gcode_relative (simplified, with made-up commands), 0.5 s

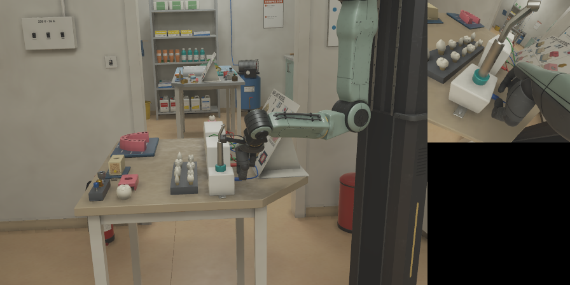R 395 -152 50, 6 -14 -99, -40 -91 10, 8, tips 20 37 128, 24 74 130, 8 54 78, -14 51 69. Base. Camera 1034 1078 550, -39 -88 -26, -91 41 -3

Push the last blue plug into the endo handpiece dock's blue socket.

G91 G1 X-4.9 Y49.4 Z59.9 A-1.8 B-3.5 C11.7 S16.4
M100 (thumb) 1.2 -0.4 0.3
M100 (index) 0.8 1.2 -0.3
M100 (middle) 0.0 -1.2 7.6
M100 (ring) 0.1 -1.1 5.3
M100 (base) -0.3 0.0 0.0
